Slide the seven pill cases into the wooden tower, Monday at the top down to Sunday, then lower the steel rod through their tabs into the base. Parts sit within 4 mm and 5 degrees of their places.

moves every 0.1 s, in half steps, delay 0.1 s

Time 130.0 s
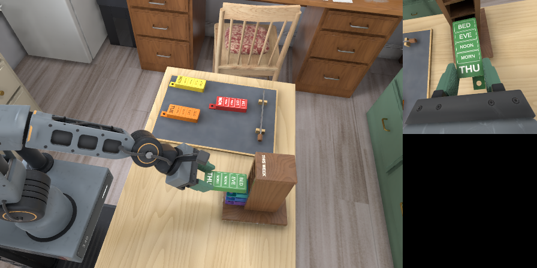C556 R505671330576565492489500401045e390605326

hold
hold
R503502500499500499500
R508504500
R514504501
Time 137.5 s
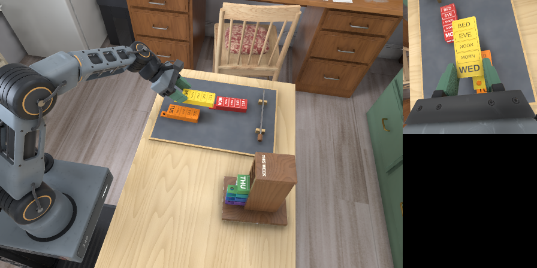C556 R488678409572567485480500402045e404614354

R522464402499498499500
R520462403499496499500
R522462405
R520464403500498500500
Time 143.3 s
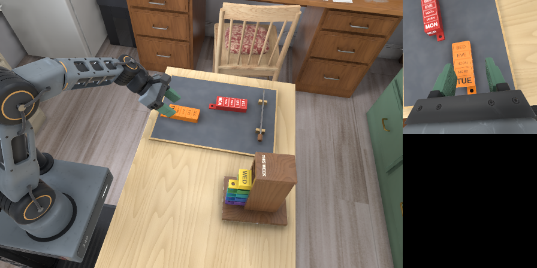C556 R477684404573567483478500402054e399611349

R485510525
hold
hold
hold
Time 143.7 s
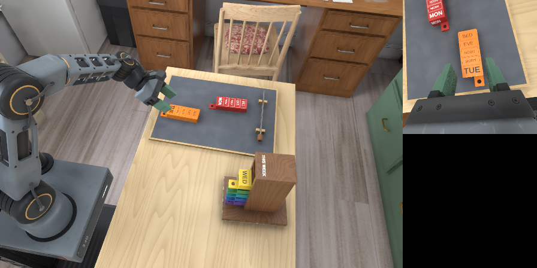C556 R475686408572567483477500403054e400613354

hold
R500516500
R500534500501500501500
R500542500
R500538497500500500485
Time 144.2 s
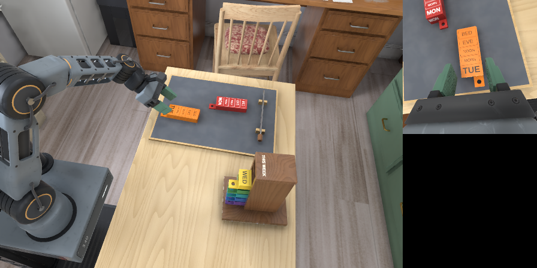C556 R475690408572567483477500403054e400613355

R499528499
R500514500
hold
hold
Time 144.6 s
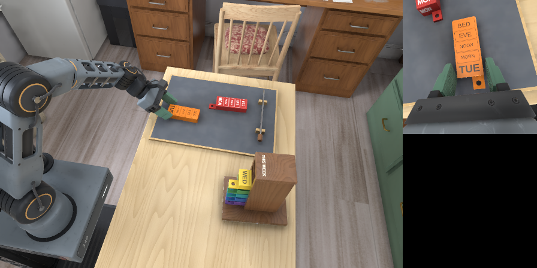C556 R475695408572567483477500403054e402615357

hold
hold
hold
hold
R500472497500500500493
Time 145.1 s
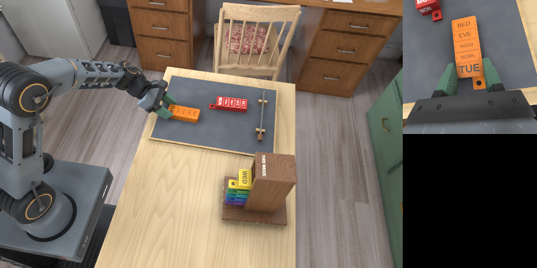C556 R475696408572567483477500403045e402615357

R505446490
R516440458500498500504
R529450428
R536452411500496500500
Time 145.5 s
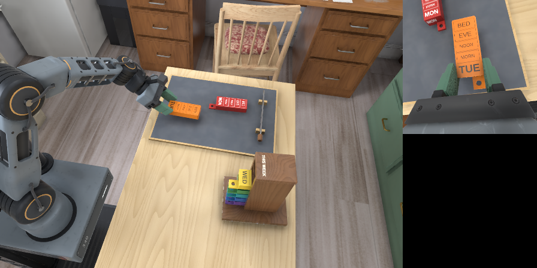C556 R476687405572567484478500402045e400612352

R536450408500496500500
R536448408500496500500
R534446410
R534444412499496499500
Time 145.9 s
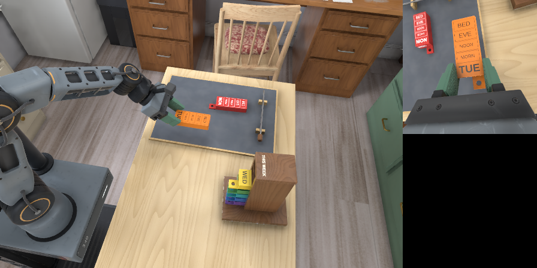C556 R484677385572568486481500402045e394607338

R534444412499496499500
R536444411499496499500
R536446411
R536454408500496500500
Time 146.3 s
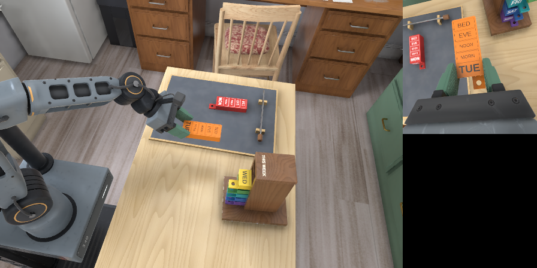C556 R491665366573567488484500401045e387605328

R537462404500496500500
R539472400499496499500
R537484401499496499500
R533494411
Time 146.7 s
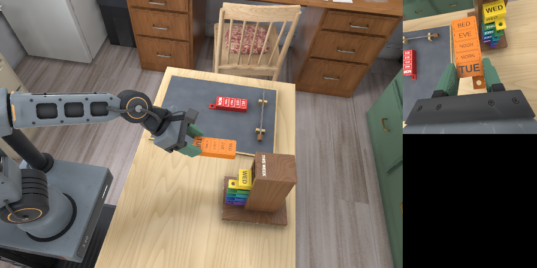C556 R498657346574567491487500401045e384605325

R526502428499498499500
R518504457
R508502482500498500500
R502500496
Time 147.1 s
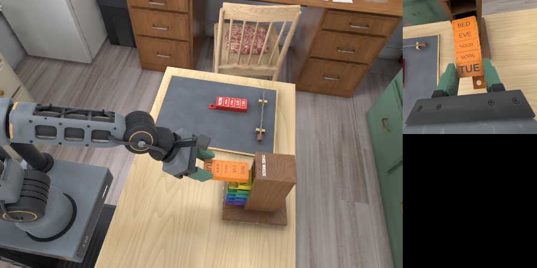C556 R504657331574567492489500401045e385605325

hold
hold
hold
R501502501
R506502500
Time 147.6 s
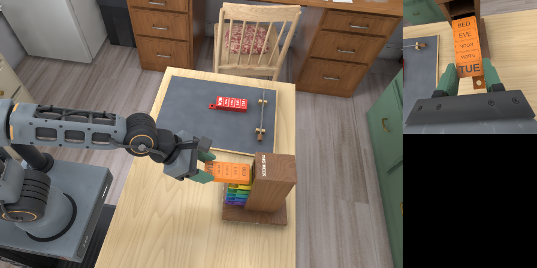C556 R504657330574567493490500401045e386605325

R514502501
R520502498
R527502497
R537498496
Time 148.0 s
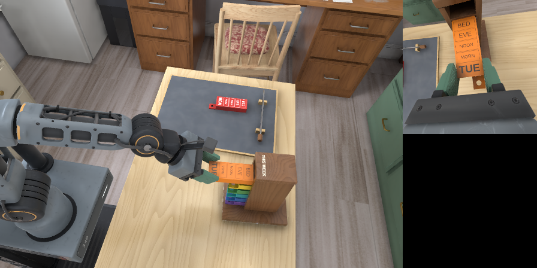C556 R508657330574567493490500401045e388605325

R553500496
R561500493
R560502494
R550500495
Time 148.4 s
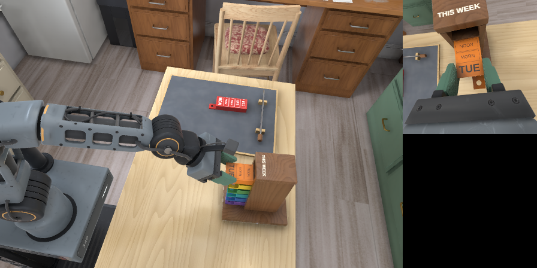C556 R519657329574567493490500401045e398606326

R537500496
R524500497500500500510
R513500499500500500509
hold
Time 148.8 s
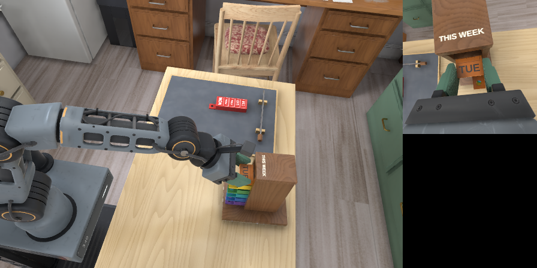C556 R526657328574567493490500401045e406609326

hold
hold
hold
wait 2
R482478501
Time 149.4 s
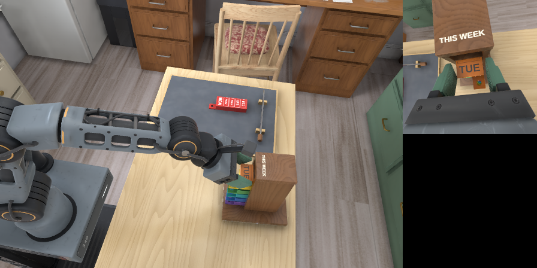C556 R526657328574567493490500401054e407609326

R466462510
R467478544
R481512577500502500500
R491530594499502499500
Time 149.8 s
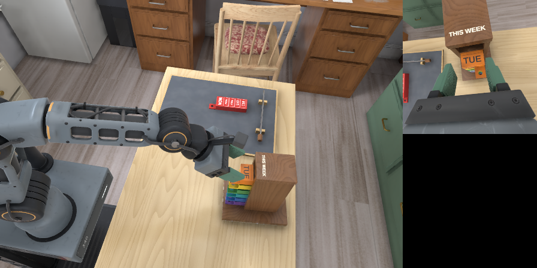C556 R521652332574567493490501401054e401607327

R494534597
R496538600
R496536600501502499500
R495534602500502497500
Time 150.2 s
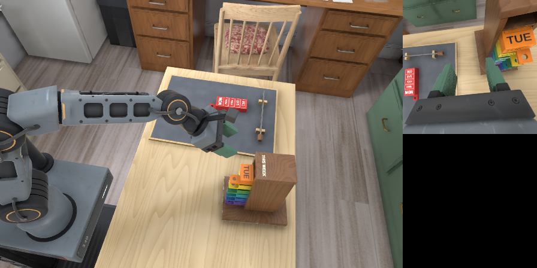C556 R520660353575566491489500401054e404608332

R495536602
R496536600
R495536599501500499500
R495536599500502497500
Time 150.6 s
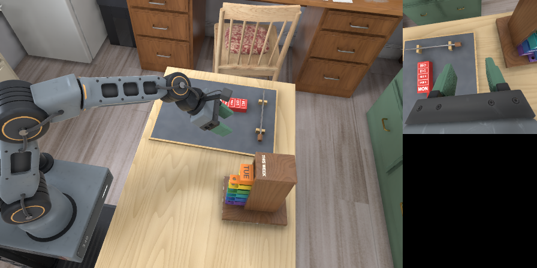C556 R519667374575565490488500401054e410612340

R495538599
R495542599
R495542596501500499500
R495544593
